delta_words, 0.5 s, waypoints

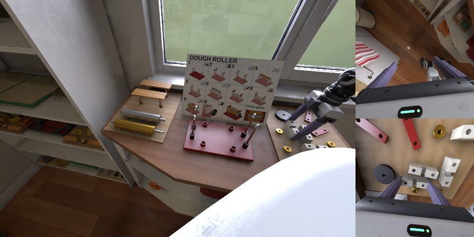R 516 464 397, -17 99 4, -22 0 -97, 83. L -439 299 0, 0 100 0, 80 0 61, 128. Head -30 45. Camera 1362, 0 71 71, 100 0 0

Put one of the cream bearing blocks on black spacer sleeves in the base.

R left 50 up 59 near 12 tipaway 0 close 10 L right 0 E501500
